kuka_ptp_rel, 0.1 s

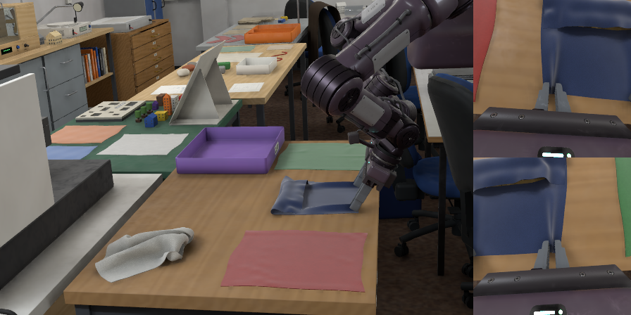R joints 55 30 -123 120 -37 -80 155, 256 -81 16, 50 0 -86, 0 -100 0, 10. L joints 56 32 -127 121 -24 -80 144, 258 85 16, 50 0 -87, 0 -100 0, 11. Torso joints 838. Base. Camera 183 1648 618, 21 -93 -29, -98 -20 -7

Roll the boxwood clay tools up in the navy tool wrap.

R: PTP_REL {A1 -0.24, A2 0.19, A3 0.39, A4 0.14, A5 -0.15, A6 -0.14, A7 -0.22}
R: GRIP(7.0)
L: PTP_REL {A1 -0.15, A2 -0.28, A3 -0.08, A4 -0.20, A5 0.10, A6 -0.10, A7 0.07}
L: GRIP(7.8)
